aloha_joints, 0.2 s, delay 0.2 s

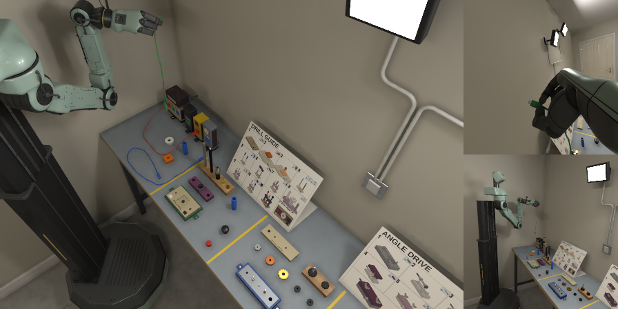R joints -78 42 135 -76 -102 53, 401 398 687, 69 48 -54, 71 -60 37, 2, tips 22 40 129, 24 67 132, 8 54 75, -14 52 67. Torso joints 825. Base. Camera 741 -776 1379, -4 63 -77, 100 6 0
[-1.365, 0.731, 2.361, -1.330, -1.772, 0.926, 0.01, 0.022, 0.040, 0.129, 0.024, 0.067, 0.132, 0.008, 0.054, 0.075, -0.014, 0.052, 0.067, 0.825, 0.000, 0.000, 0.000]

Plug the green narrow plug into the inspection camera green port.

[-1.365, 0.732, 2.361, -1.330, -1.772, 0.925, 0.00, 0.023, 0.050, 0.125, 0.026, 0.057, 0.125, 0.008, 0.054, 0.075, -0.014, 0.052, 0.067, 0.825, 0.000, 0.000, 0.001]
